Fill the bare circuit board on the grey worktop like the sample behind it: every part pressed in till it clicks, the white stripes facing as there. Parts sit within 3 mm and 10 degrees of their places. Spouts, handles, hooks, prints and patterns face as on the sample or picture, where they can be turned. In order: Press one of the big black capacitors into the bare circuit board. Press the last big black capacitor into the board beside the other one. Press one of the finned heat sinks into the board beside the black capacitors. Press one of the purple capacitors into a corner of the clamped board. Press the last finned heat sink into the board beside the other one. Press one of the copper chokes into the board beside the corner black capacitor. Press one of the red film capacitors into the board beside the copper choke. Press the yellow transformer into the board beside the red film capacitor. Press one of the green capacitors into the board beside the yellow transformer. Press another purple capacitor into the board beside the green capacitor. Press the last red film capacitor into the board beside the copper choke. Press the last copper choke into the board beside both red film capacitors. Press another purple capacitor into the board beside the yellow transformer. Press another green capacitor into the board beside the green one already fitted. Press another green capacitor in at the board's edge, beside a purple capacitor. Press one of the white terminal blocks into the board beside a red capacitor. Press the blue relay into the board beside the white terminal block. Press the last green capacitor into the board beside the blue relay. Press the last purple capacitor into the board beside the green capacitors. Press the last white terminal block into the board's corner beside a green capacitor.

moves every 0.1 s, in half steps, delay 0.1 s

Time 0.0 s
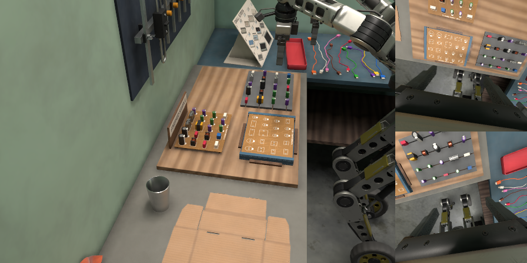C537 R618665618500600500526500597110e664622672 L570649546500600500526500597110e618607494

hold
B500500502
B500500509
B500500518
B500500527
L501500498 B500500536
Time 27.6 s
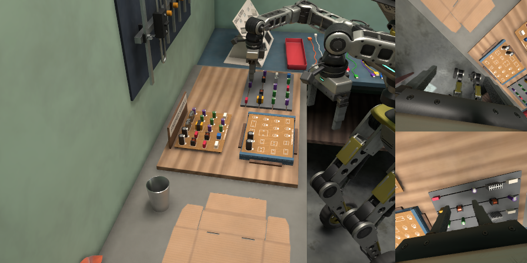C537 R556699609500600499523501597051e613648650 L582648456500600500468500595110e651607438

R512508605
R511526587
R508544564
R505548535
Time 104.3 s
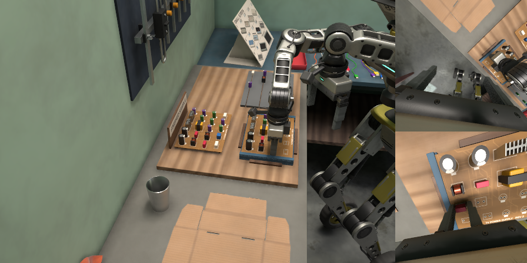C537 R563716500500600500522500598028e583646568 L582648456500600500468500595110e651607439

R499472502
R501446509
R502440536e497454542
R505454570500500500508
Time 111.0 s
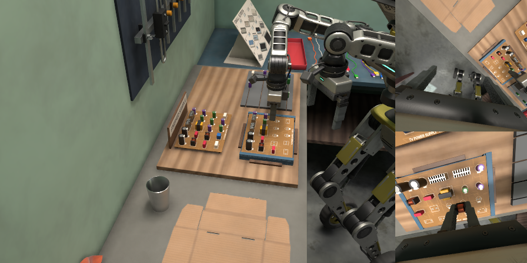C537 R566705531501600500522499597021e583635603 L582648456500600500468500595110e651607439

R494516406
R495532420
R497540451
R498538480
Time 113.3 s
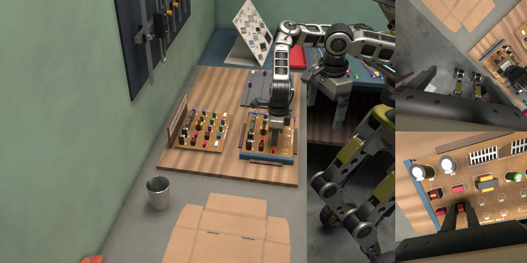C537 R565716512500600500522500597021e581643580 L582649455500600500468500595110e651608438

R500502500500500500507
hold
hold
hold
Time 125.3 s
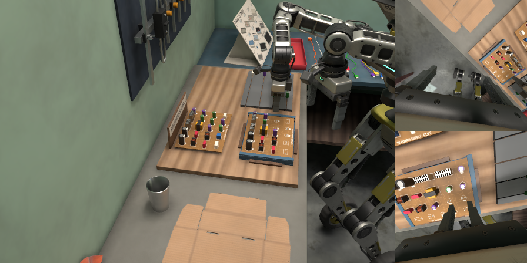C537 R571701548500600500522501597029e586637615 L582648456500600500468500595110e651607438

R519502614
R519502614e570516597
R517500615
R517502615
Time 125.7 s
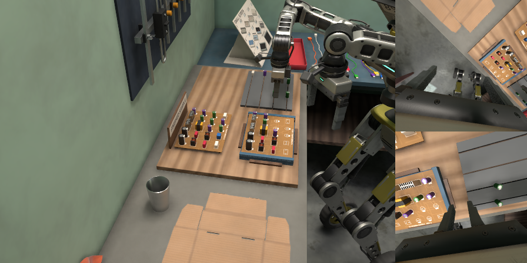C537 R575701572500600499522501597029e599641637 L582649456500600500468500595110e651607438

R516506611
R514524595
R512540575
R506550544
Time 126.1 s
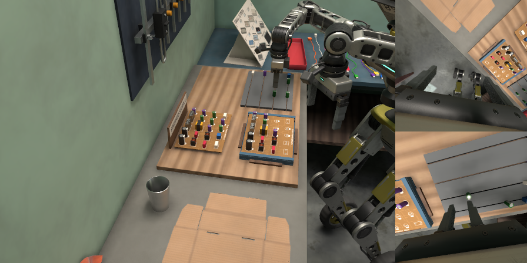C537 R578704593500600499522501597029e617649653 L582648456500600500468500595110e651607439

R502546516
R499528502
hold
hold
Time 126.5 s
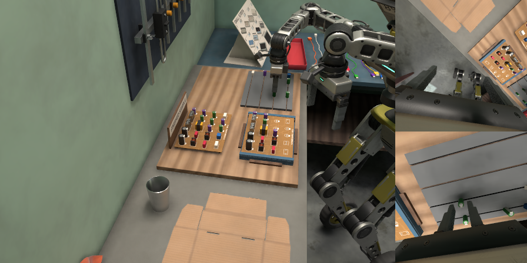C537 R579712597500600500522500597029e621652656 L582648456500600500468500595110e651607439

R500500500
R500502500
R500516500
R500532500
R500534500
R500524500
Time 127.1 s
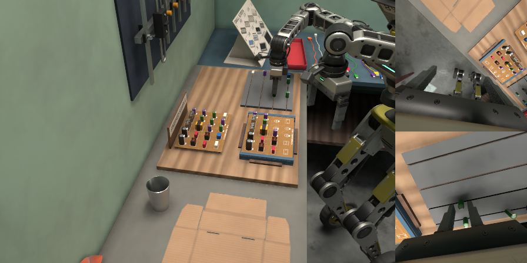C537 R579715597500600500522500597029e621652655 L582648456500600500468500595110e651607439

R501512498
hold
hold
R500500500500500500471
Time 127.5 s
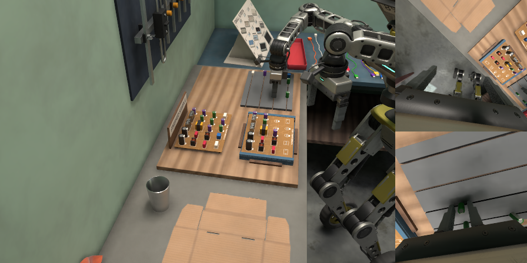C537 R579719597500600500522500597029e620653655 L582648456500600500468500595110e651607439

hold
hold
hold
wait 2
R498476495
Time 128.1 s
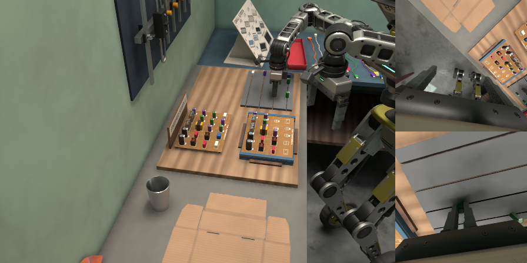C537 R579719597500600500522500597013e620653655 L582648456500600500468500595110e651607439

R497452481
R493450449
R488466419e430462455
R484484398
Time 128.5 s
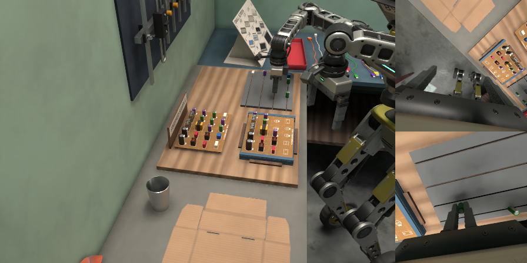C537 R578711592500600500523500597013e617651653 L583648456500600500468500595110e651607439

R484494389
R485500385
R483500385497498501500
R483500385e434478399
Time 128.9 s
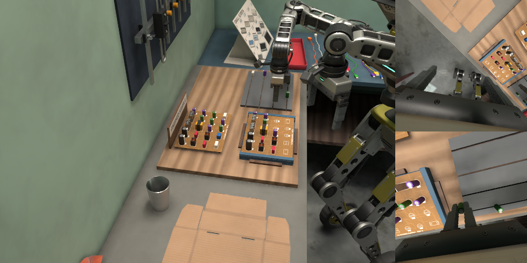C537 R575709569500600501523499597013e598643637 L582648456500600500468500595110e651607438

R485500387
R485504392
R486508399
R490514426
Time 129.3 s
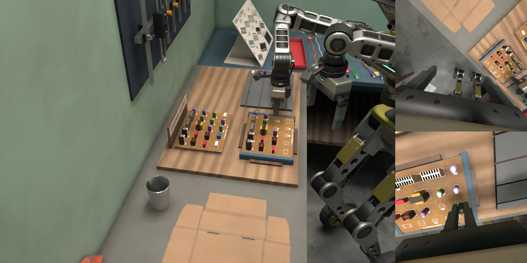C537 R572709546500600500522500598013e585640615 L582648456500600500468500595110e651607438

R493520456
R497516481
hold
R500500500
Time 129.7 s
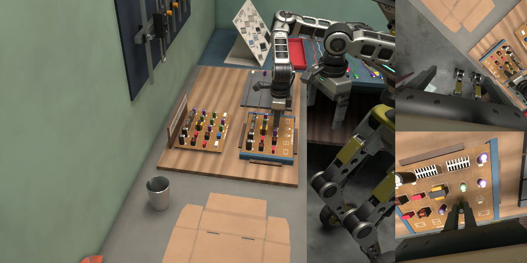C537 R570713534500600500522500598013e582642604 L582648456500600500468500595110e651607438

hold
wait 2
R500506500
R500514500
R500520500
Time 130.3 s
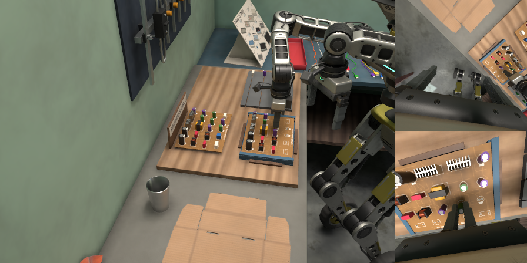C537 R570714534500600500522500598013e582642604 L582648456500600500468500595110e651607438

R499526502
R499536502
R499546502
R501548503
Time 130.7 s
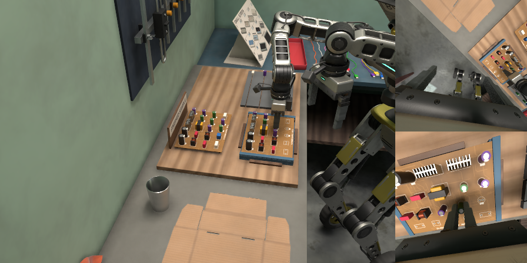C537 R570714534499600499522501598014e582643603 L583648456499600500468500595110e651607438

R501546503
hold
hold
R501522503
R501504503e501494498
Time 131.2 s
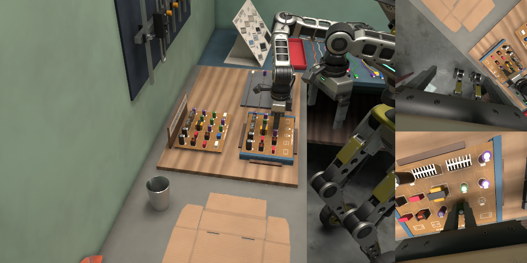C537 R570715534499600499522501598013e582643603 L583648456499600500468500595110e651607438

R501496503
R501490503
hold
hold
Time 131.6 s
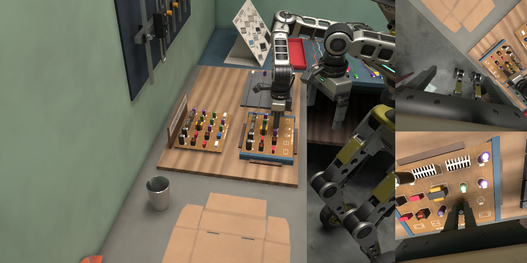C537 R570714534500600500522500598013e582642604 L582648456500600500468500595110e651607438

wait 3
R501502498500502500500
hold
R498500499
hold
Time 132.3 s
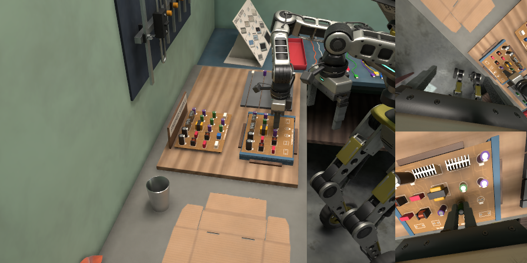C537 R570714534500600500523500597013e582642604 L582648456500600500468500595110e651607439

R500500500
R500504500
R500508500
R500512500
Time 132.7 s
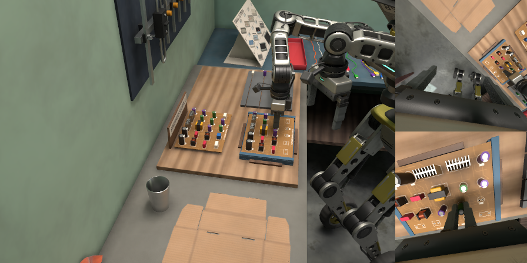C537 R570714534500600500523500597013e582642604 L582648456500600500468500595110e651607438

R500512500
R500514500
R502516501
R501516503
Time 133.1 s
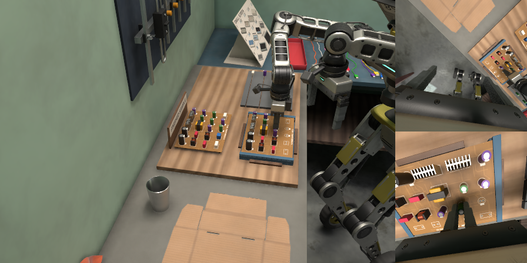C537 R570715534500600499523501597013e582642603 L583648456500600500468500595110e651607438

hold
hold
R502508501
R502500501
R501494503
